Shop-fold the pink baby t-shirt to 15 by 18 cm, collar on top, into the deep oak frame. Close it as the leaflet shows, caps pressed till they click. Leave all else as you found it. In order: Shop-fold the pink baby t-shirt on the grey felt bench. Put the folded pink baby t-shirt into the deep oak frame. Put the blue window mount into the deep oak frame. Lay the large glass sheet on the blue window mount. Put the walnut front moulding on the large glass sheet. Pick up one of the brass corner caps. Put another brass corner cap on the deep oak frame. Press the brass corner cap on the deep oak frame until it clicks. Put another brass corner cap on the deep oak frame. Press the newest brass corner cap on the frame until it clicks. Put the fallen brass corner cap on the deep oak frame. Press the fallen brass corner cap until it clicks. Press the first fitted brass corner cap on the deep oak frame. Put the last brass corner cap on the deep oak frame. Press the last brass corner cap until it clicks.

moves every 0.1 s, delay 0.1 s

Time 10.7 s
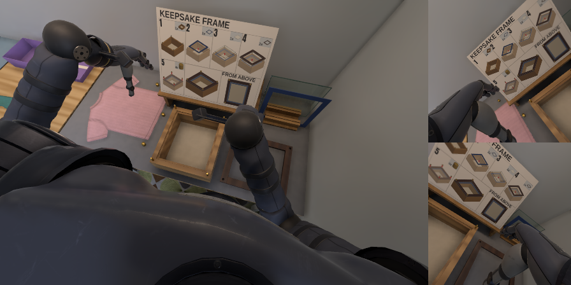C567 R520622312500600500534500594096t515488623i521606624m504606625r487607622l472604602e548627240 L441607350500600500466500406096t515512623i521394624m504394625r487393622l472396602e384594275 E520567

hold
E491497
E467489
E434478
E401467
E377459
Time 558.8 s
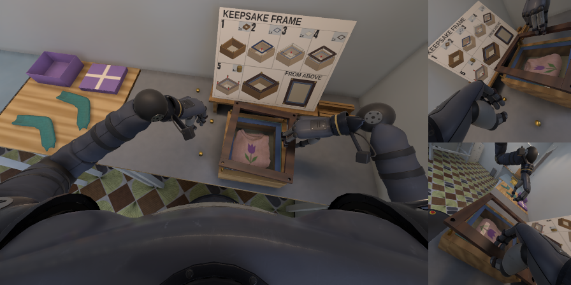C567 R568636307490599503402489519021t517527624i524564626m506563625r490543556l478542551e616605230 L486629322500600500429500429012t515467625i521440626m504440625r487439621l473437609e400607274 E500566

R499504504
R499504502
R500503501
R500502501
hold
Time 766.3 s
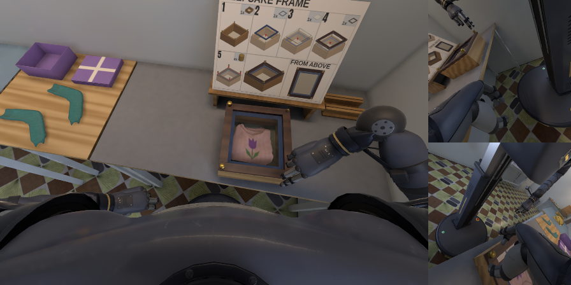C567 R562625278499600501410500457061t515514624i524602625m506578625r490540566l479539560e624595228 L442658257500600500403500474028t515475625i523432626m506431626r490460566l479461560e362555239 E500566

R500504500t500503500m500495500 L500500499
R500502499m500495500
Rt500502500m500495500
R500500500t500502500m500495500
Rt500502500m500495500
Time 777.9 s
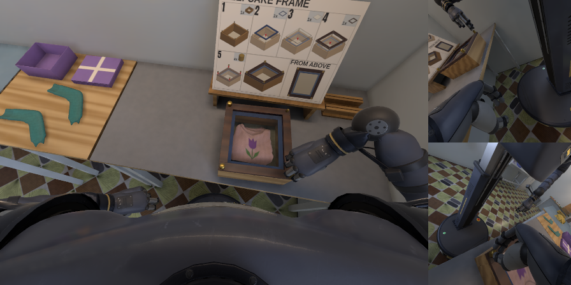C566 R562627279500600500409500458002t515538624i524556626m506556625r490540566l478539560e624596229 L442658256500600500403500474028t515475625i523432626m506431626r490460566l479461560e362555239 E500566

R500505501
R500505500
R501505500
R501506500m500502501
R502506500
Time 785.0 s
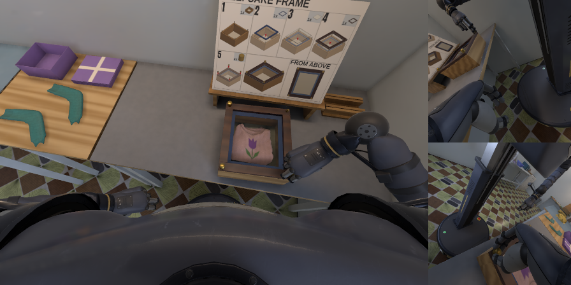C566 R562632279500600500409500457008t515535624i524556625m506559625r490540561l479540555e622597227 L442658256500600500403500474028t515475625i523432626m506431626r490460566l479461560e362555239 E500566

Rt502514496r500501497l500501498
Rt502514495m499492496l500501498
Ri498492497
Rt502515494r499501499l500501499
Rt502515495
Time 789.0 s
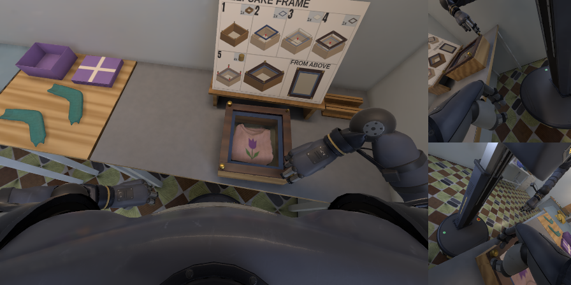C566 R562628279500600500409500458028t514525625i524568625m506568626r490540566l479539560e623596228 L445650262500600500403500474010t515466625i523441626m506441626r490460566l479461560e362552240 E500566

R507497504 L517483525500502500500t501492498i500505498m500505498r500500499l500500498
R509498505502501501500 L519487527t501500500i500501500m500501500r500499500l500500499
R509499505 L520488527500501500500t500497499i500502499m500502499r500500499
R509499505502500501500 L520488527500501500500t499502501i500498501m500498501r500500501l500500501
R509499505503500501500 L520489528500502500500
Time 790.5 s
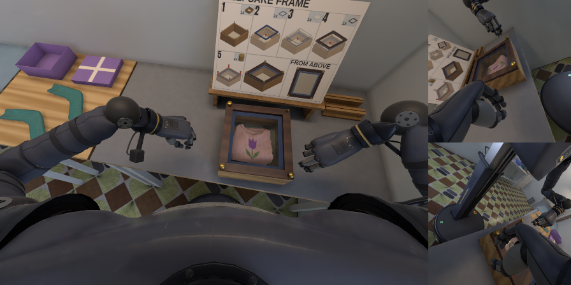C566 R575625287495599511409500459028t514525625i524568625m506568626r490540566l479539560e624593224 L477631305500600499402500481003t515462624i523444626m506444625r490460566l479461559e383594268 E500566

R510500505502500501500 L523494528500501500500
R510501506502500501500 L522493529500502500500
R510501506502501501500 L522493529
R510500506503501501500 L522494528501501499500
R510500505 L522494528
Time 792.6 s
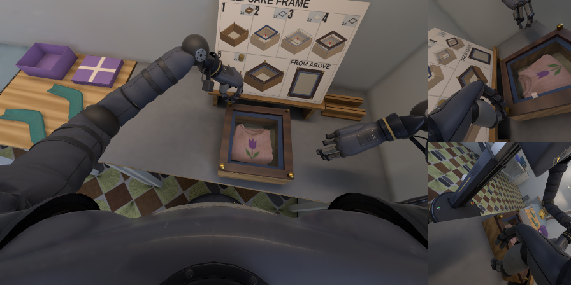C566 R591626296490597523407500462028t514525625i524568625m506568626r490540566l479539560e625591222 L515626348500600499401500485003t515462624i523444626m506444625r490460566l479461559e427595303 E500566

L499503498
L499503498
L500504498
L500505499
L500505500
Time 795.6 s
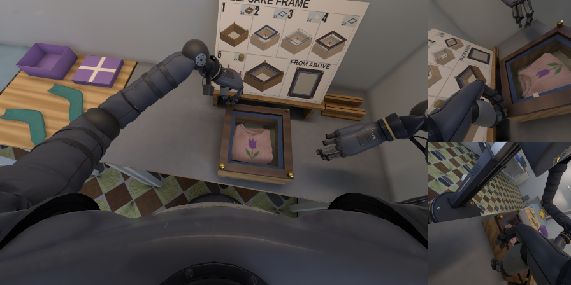C566 R591626297490597524407500462028t514525625i524568625m506568626r490540566l479539560e625591222 L516629348501600501401502485002t515462625i523444626m506445625r490460566l479461559e427597303 E500566

L498505498m502487506
L499503498t500501500
L500501498m501492503
L500495500m499507496
Lm499510495
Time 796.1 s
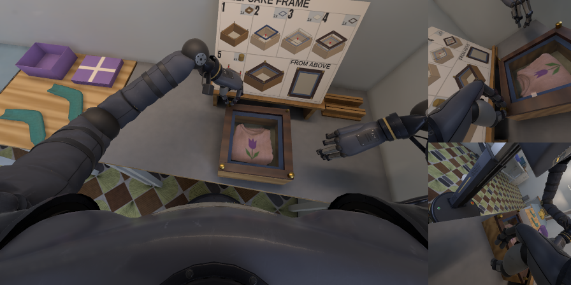C567 R591626296490597523407500462028t514525625i524568625m506568626r490540566l479539560e625591222 L515628347500600499401500485008t515462625i523444626m508433631r490460566l479461559e427596302 E500566

Lm499509496
Lm499504498
hold
Lt500504500i500496500m500497499
R500500500 Lt500511500i500490500m500490500
Li500490500
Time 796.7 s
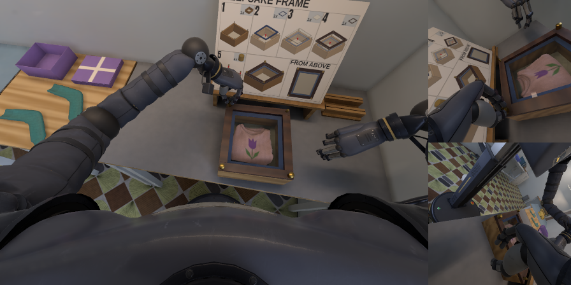C566 R591626296490597523407500462028t514525625i524568625m506568626r490540566l479539560e625591222 L515628347500600499401500485004t515463625i523444626m506443626r490460566l479461559e427596303 E500566

Lm500494500
hold
hold
hold
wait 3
L500502500
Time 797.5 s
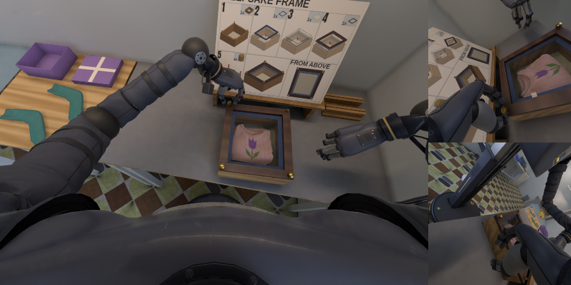C566 R591626296490597523407500462028t514525625i524568625m506568626r490540566l479539560e625591222 L515628347500600499401500485024t515473625i523434626m506434625r490460566l479461559e427596303 E500566

L500504500
L500505500
L499504500
L499504500
L500505500
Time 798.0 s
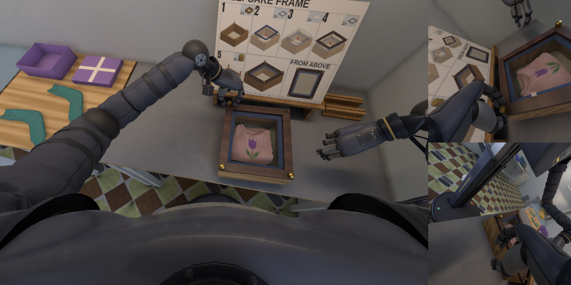C566 R591626296490597523407500462028t514525625i524568625m506568626r490540566l479539560e625591222 L515630347500600499401500485024t515473625i523434626m506434625r490460566l479461559e427597302 E500566

L500505500
L500504500
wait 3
L500500500
Lt500494500i500505500m500504500
Li500506500m500505500
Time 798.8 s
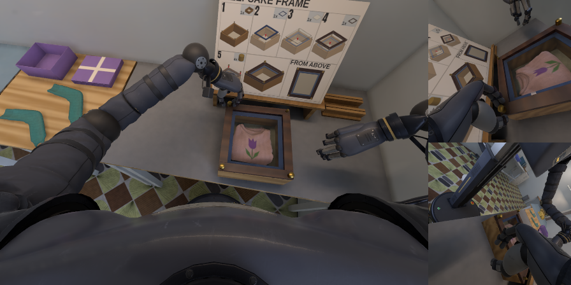C566 R591626296490597523407500462028t514525625i524568625m506568626r490540566l479539560e625591222 L515632347500600499401500485024t515473625i523434626m506434625r490460566l479461559e427597302 E500566

Lt500494500i500506500m500505500
Lt500494500i500506500m500505500
Lt500495500i500506500m500501500
Lt500495500i500503500
L499500500t501495498i499503498m500504498
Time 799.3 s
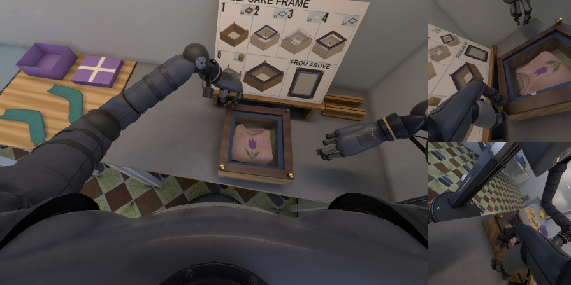C566 R591626296490597523407500462028t514525625i524568625m506568626r490540566l479539560e625591222 L515632347500600499401500485010t515465625i524441626m506439626r490460566l479461559e427597302 E500566

Lt501488495i499507497m500508497r500500497l500500498
Lt501486494i498508496m500509496l501500497
Lr500500497
Lr500500497l501499497
Lt501486496i499508498r500500497
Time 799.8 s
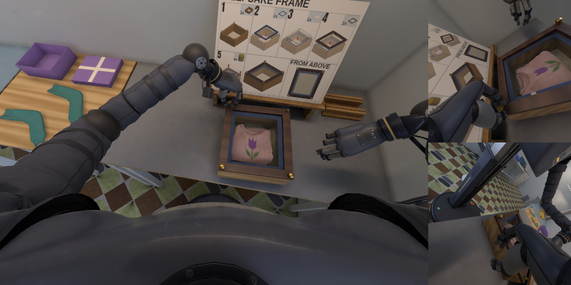C567 R591626296490597523407500462028t514525625i524568625m506568626r490540566l479539560e625591222 L515632347500600499401500485008t515464624i524442625m506440625r490460563l479461557e427598301 E500566

Lt501486495r500500497l500500498
Lt501485495m499508497r500500497l500500498
Li498509497l500500498
Lr500499497l500499498
Lt501484494m500508496l500499498
hold
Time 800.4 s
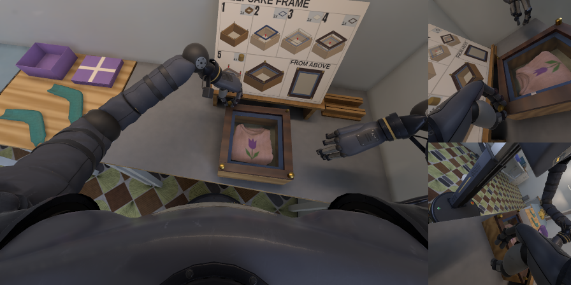C566 R591626296490597523407500462028t514525625i524568625m506568626r490540566l479539560e625591222 L515632347500600499401500485007t515463624i524442626m506441625r490460558l479460553e427598301 E500566

Lm500508496r499499499l500499499
Lt501483494
Li497510496m500509496r500499499
Lr500498499
Lt502482493
Li498511496
L499498500
hold
L500497500
hold
L500496500
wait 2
Lt500486495i498508497m500507497
Lt500495499i499503499m500502499
Lt500501500i500499500m500499500
Lt500502500i500498500m500498500
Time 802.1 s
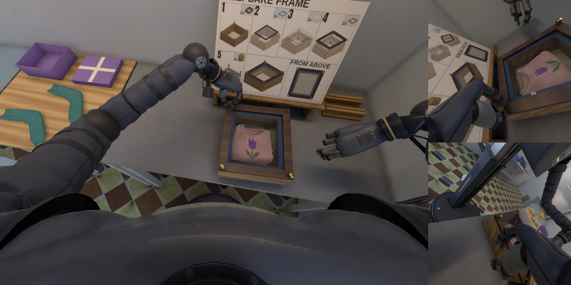C567 R591626296490597523407500462028t514525625i524568625m506568626r490540566l479539560e625591222 L515632347500600499401500485008t516464624i524442626m506440625r490457556l478458551e427597301 E500566

Lt500503500i500497500m500497500
Lt500503500i500496500m500496500
Lt500508500i500491500m500492500r500502503l500501501
Li500493500m500495500r500503504l501502505
Lr500501505l500501504
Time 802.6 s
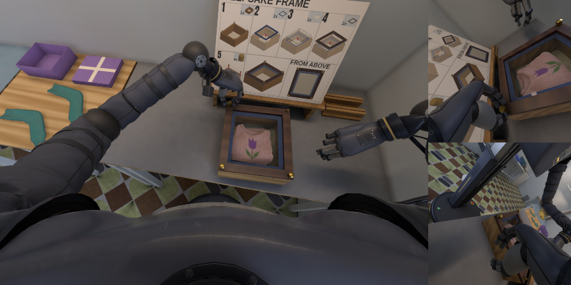C566 R591626296490597523407500462028t514525625i524568625m506568626r490540566l479539560e625591222 L515631347500600500401500485019t515469625i524435626m506435626r490457556l478459551e427597302 E500566

Li499500500r500501503l500501503
Lr500500502l500500502
Lr500500502
Lr500500502l501500502
Lr500500502
Lr500500502l500500502
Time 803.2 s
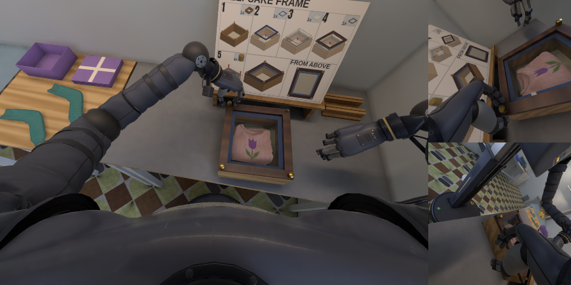C566 R591626296490597523407500462028t514525625i524568625m506568626r490540566l479539560e625591222 L515631347500600499401500485028t515475625i523432626m506432626r490459563l479460558e427597302 E500566

Lr500500502
Lr500500502
hold
Ll501501501
L500498500
L499493500
L498487498
L491486492
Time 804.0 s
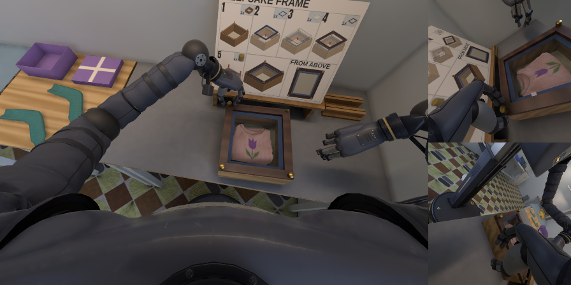C566 R591626296490597523407500462028t514525625i524568625m506568626r490540566l479539560e625591222 L515629347500600500401500485028t515475625i523432626m506432626r490459566l479461560e427597302 E500566

L483489485
L476492479
L471494475
L469494474
L469495473
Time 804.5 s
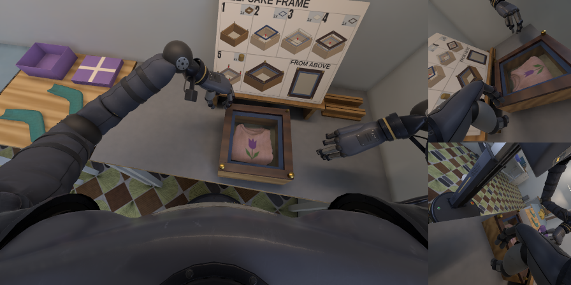C566 R591626296490597523407500462028t514525625i524568625m506568626r490540566l479539560e625591222 L503624337500600500401500485028t515475625i523432626m506432626r490459566l479461560e416597298 E500566

L470495473
L470495474e467494481
L470494474
L470494474
L470495473
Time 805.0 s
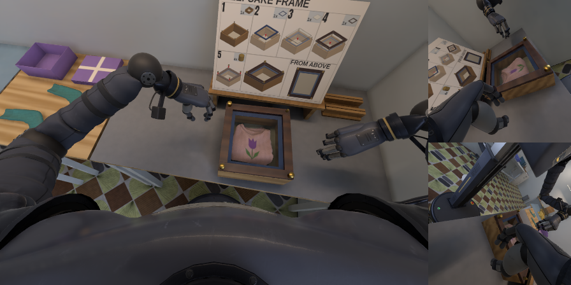C566 R591626296490597523407500462028t514525625i524568625m506568626r490540566l479539560e625591222 L487621323500600500401500485028t515475625i523432626m506432626r490459566l479461560e398595287 E500566

L469496473
L468496473
L469496473
L474496477
L480497482
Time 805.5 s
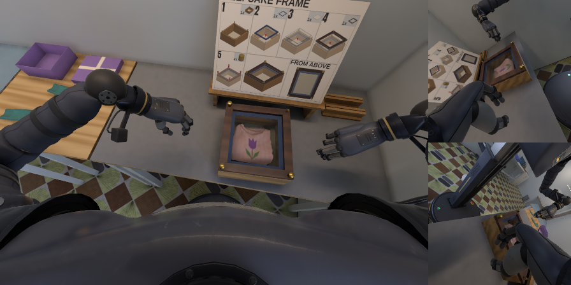C566 R591626297490597523407500462028t514525625i524568625m506568626r490540566l479539560e626591222 L471618309500600500401500485028t515475625i523432626m506432626r490459566l479461560e380588271 E500566

L486498488
L491499492
L496500496
hold
hold
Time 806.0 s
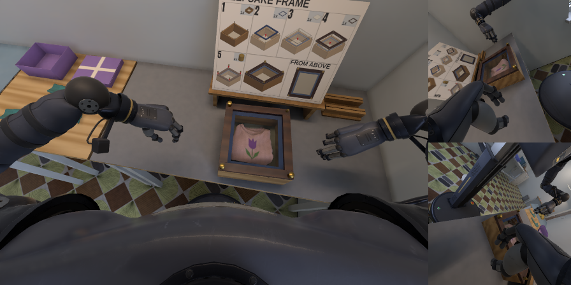C566 R591626297490597523407500462028t514525625i524568625m506568626r490540566l479539560e625591222 L465617304500600499401500485028t515475625i523432626m506432626r490459566l479461560e373582263 E500566

hold
Rt500496501i499506502m500497498
Rt500485502i497518503m499484486
Rt500473501i495528501m499478469
Rt501470498i493529496m500481459
Rt501477496i494519495m501492465
Rm501497483
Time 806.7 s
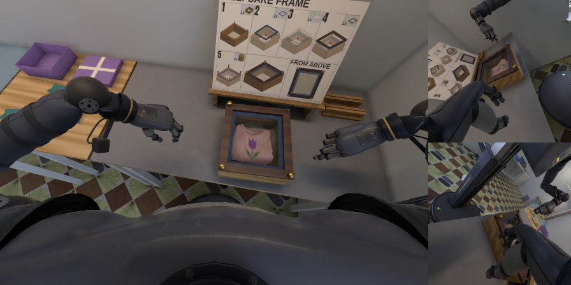C566 R591626296490597523407500462056t514500626i519596627m505545595r490540566l479539560e625591222 L465617304500600499401500485028t515475625i523432626m506432626r490459566l479461560e373582263 E500566

Rm501499494
Rm500500497
hold
hold
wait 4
B507500500
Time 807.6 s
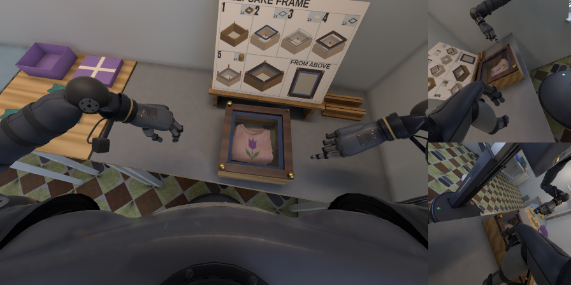C566 R591626296490597523407500462069t515488623i515601625m506544575r490540566l479539560e625591222 L465617304500600499401500485028t515475625i523432626m506432626r490459566l479461560e373582263 E500566

B520500500
B535500501
B547500501
B554500501
B555500501
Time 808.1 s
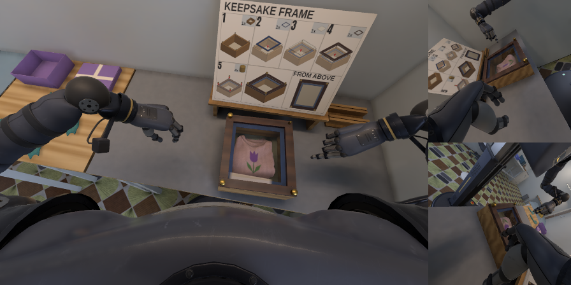C566 R591626297490597524407500462069t515488623i515601625m506544575r490540566l479539560e625591219 L465617304500600500401500485028t515475625i523432626m506432626r490459566l479461560e373582260 E500566

B551500501
B541500501
B526500501
B511500500
hold
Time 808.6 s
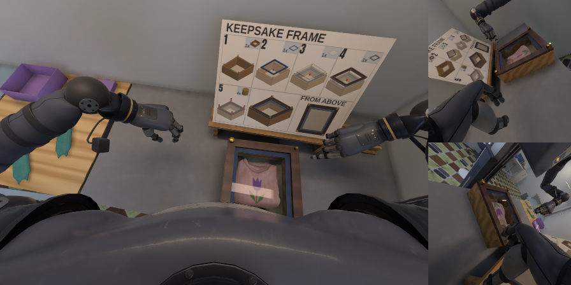C567 R591626296490597523407500462069t515488623i515601625m506544575r490540566l479539560e625591220 L465618303500600499401500485028t515475625i523432626m506432626r490459566l479461560e373582261 E500566

hold
hold
hold
hold
hold
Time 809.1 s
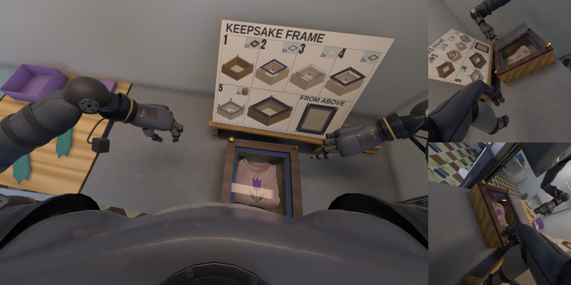C567 R591626296490597523407500462069t515488623i515601625m506544575r490540566l479539560e625591222 L465618304500600499401500485028t515475625i523432626m506432626r490459566l479461560e373582263 E500566

hold
hold
hold
hold
hold
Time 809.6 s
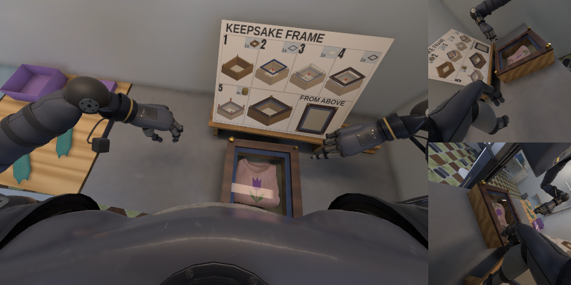C567 R591626296490597523407500462069t515488623i515601625m506544575r490540566l479539560e625591222 L465617304500600499401500485028t515475625i523432626m506432626r490459566l479461560e373582263 E500566

hold
hold
hold
hold
hold
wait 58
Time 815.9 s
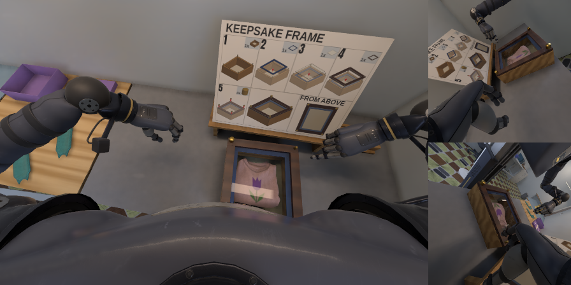C566 R591626296490597523407500462070t515488623i515603625m506544575r490540566l479539560e625591222 L465617304500600499401500485028t515475625i523432626m506432626r490459566l479461560e373582263 E500566

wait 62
R502501500t500514502i500492501
R504501500501501501500t500518502i500488501
R507502499503501501500i500489500
R509503499503501501500t500511500
R511503499503501501500t500511500i500492499
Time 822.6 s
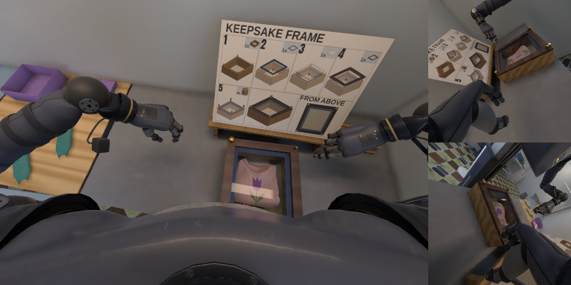C567 R593626296490596526407500463049t515504625i515591626m506544575r490540566l479539560e625592221 L465617304500600499401500485028t515475625i523432626m506432626r490459566l479461560e373582263 E500566

R512503499504502502500t500512500i500488500
R512504499504502502500t500511500i500487500
R511504499503502502500t500509500i500488500
R512504500504502501500t500508500i500488500
R512504500504502501500t500500499i500497500
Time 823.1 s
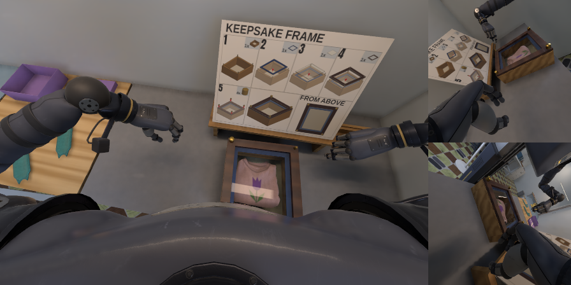C566 R599628296487594532406499466026t515519625i515576625m506544575r490540566l479539560e622594217 L465617304500600499401500485028t515475625i523432626m506432626r490459566l479461560e373582263 E500566

R512504499504502501500t501511497i501488497m500500498r500500499l500501499
R512504498504501502500t500502500i500498500m501500500r500500501l500501500
R512503499504501502500t501511498i501489498m500500499r500500499l500500499
R512503499503502501500t499498501i499502501m500500501r500500501l500500501
R512504499503502501500t500505499i500496499r500500499l500499500
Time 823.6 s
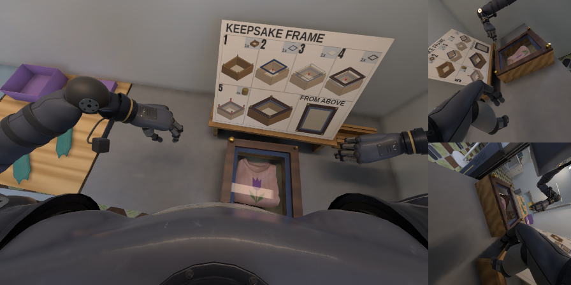C566 R605630296485591540405498469012t516527624i516566625m507543574r490540566l479539559e619596213 L465617304500600499401500485028t515475625i523432626m506432626r490459566l479461560e373582263 E500566

R511504500504502502500t500512497i501489497m500500497r500500497l500500498
R512503500504502502500t499498501i499503501m500500501r500500501l501500500
R512503500504502501500m500500501r500500501l500500501
R512504499504502501500
R511504499504502502500t500496501
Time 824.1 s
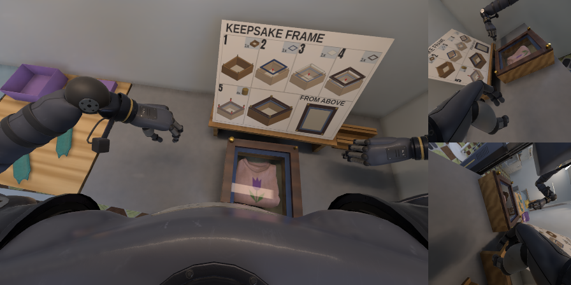C566 R612632296484587546404498472008t515530624i516564625m506543574r490540566l479539559e617598212 L465617304500600499401500485028t515475625i523432626m506432626r490459566l479461560e373582263 E500566

R510503499503501502500
R508503500502501501500
R505502500502501500500
R503501500
R502500500
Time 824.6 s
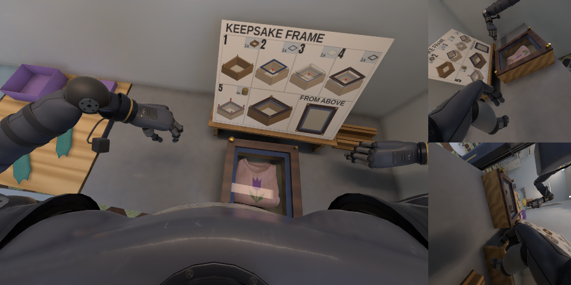C566 R616633296483584551403497474014t515526625i515567625m506543574r490540566l478539560e616599211 L465617304500600499401500485028t515475625i523432626m506432626r490459566l479461560e373582263 E500566

hold
hold
hold
R500501504
R501502508501500501500
R503504512
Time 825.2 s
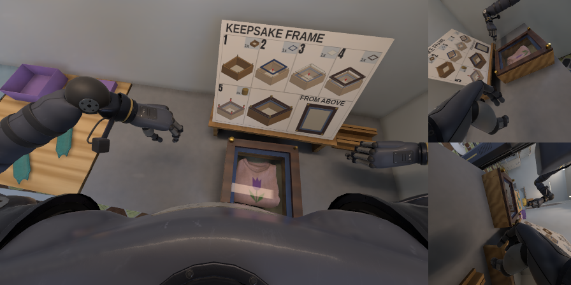C566 R617634297484584552403497474014t515526625i515567625m506543574r490540566l478539560e616599212 L465617304500600499401500485028t515475625i523432626m506432626r490459566l479461560e373582263 E500566

R504505516501500501500
R505505519502501500500
R505505521503501501500
R505506522
R505506522502500501500
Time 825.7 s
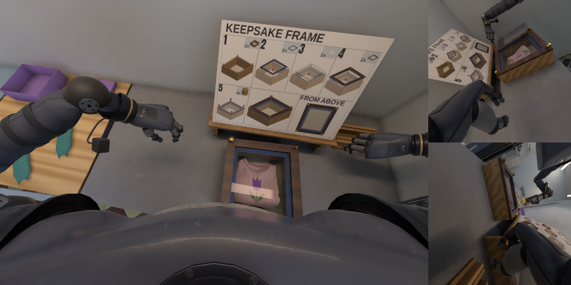C566 R619636306482582555403496475014t515526625i515567625m506543574r490540566l478539560e618600219 L465617304500600499401500485028t515475625i523432626m506432626r490459566l479461560e373582263 E500566

R504506522502500500500
R503506522502500500500
R503506522
R503507522501499500500
R504507522502499501500
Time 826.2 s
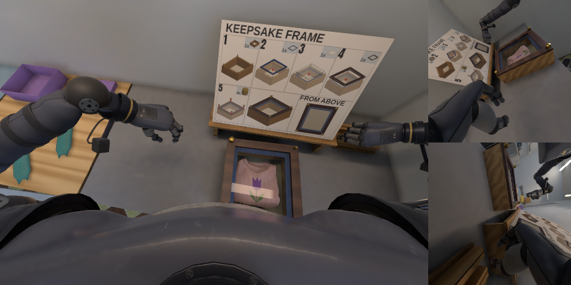C566 R621639318481580557403495475014t515526625i515567625m506543574r490540566l478539560e620601231 L465617304500600499401500485028t515475625i523432626m506432626r490459566l479461560e373582263 E500566

R504507521
R504506521
R503506522502500500500
R503506522
R502507522501499500500
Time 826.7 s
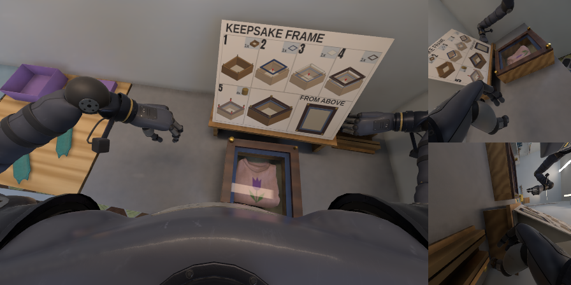C566 R623643330480578559404495473014t515526625i515567625m506543574r490540566l478539560e620601243 L465617304500600499401500485028t515475625i523432626m506432626r490459566l479461560e373582263 E500566

R502508522501498500500
R501508521500498500500
R501507518500498500500
R501505514
R501503510
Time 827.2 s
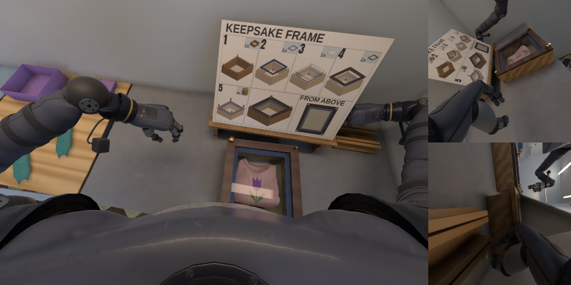C567 R624647341477578559405494470014t515526625i515567625m506543574r490540566l478539560e618600258 L465617304500600499401500485028t515475625i523432626m506432626r490459566l479461560e373582263 E500566

R500502507
R500501503500499500500
hold
hold
hold
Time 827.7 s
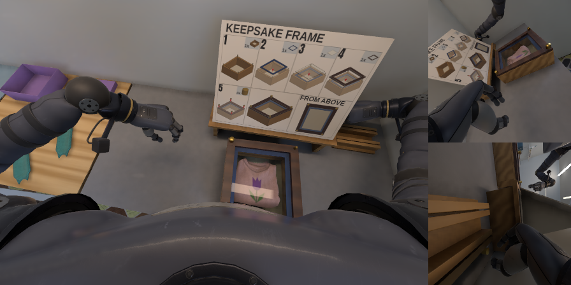C566 R624648344476578558405494469014t515526625i515567625m506543574r490540566l478539560e617599263 L465617304500600499401500485028t515475625i523432626m506432626r490459566l479461560e373582263 E500566

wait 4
R500501500
R500502501499500499500
R499503501499499499500
R498505502498498499500
R498506502498497500500
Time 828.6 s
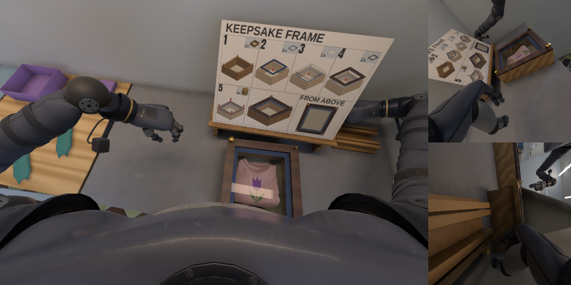C566 R624649345477578558405495469014t515526625i515567625m506543574r490540566l478539560e617599264 L465617304500600499401500485028t515475625i523432626m506432626r490459566l479461560e373582263 E500566

R498506502498498500500
R498507501498498499500
R499507502498498499500
R499507501
R499507501
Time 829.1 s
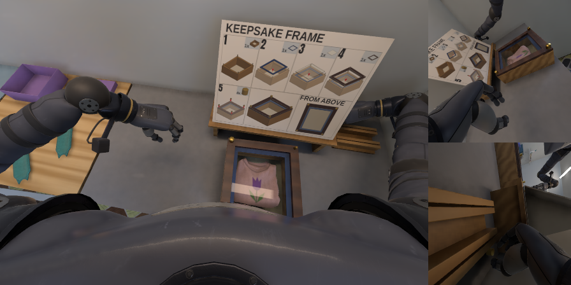C566 R623653345475581554407495465014t515526625i515567625m506543574r490540566l478539560e615597269 L465617304500600499401500485028t515475625i523432626m506432626r490459566l479461560e373582263 E500566

R499507500
R500505500
R500503500
R500502500
hold
